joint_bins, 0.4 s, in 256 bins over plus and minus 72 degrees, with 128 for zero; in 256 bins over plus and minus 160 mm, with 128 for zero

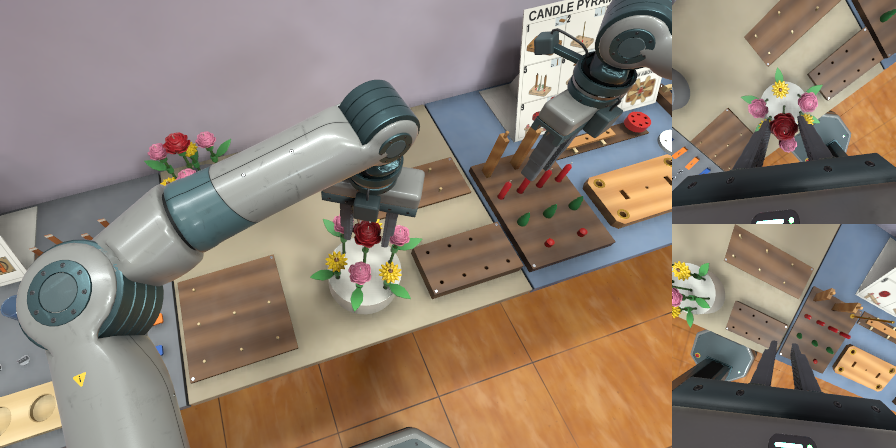R joints 123 51 -110 99 -70 93 26, 591 -344 247, 1 0 -100, 31 -95 0, 26. L joints 102 12 -83 92 101 -98 51, 572 -33 216, 0 0 -100, -51 -86 0, 50. Torso joints 596. Base. Camera 298 90 793, 47 -12 -88, -29 -96 -2

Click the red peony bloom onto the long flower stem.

128 128 128 128 128 128 128 52 128 127 128 126 128 128 127 98 128 128 128 128
